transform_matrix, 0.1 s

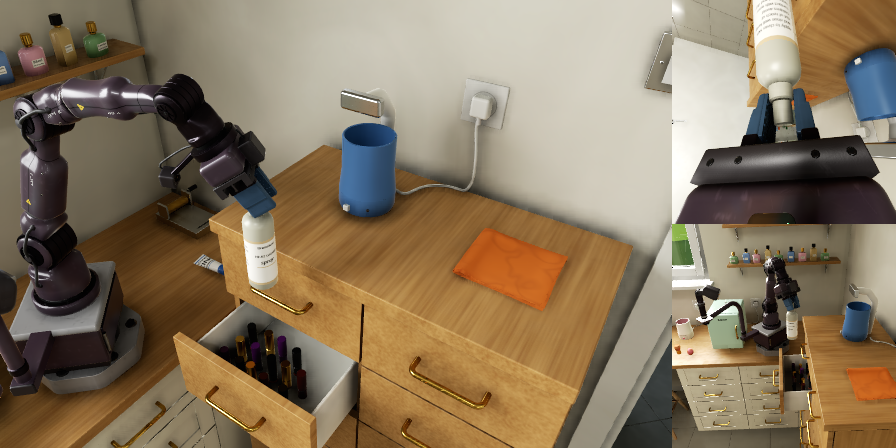R 416 -239 1302, 51 -6 -86, 12 99 0, 24. Camera 407 -891 1722, 15 80 -59, 98 -18 0
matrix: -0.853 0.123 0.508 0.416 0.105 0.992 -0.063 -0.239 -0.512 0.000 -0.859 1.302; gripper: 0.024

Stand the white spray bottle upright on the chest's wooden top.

matrix: -0.843 0.192 0.502 0.427 0.165 0.981 -0.099 -0.207 -0.512 0.000 -0.859 1.337; gripper: 0.017
